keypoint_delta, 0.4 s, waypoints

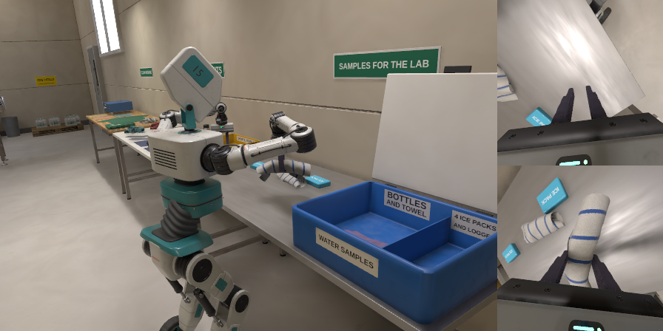R 130 503 1693, 5 94 35, -14 35 -93, 58. L -177 505 2054, 0 100 0, -100 0 -3, 30. Base. Camera 687, -2 28 96, 100 7 0

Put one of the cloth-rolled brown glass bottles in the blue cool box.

R553466457539501482509496511 L500500500 B500500500
